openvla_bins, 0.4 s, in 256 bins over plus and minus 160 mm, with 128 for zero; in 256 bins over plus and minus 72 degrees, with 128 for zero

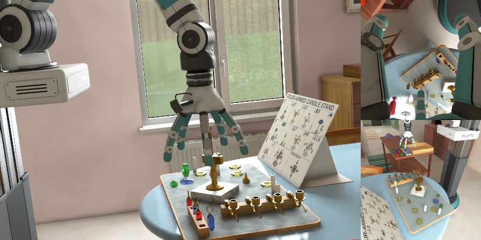R 56 68 1031, 9 98 17, -3 -17 98, 158, tips 0 -90 147, 85 -28 147, 53 73 147, -53 73 147, -85 -28 147. Base. Camera 543, -9 -98 -17

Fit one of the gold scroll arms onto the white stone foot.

128 127 130 128 128 128 255 128 128 128 128 128 128 128 128 128 128 128 128 128 128 128 121 190 128
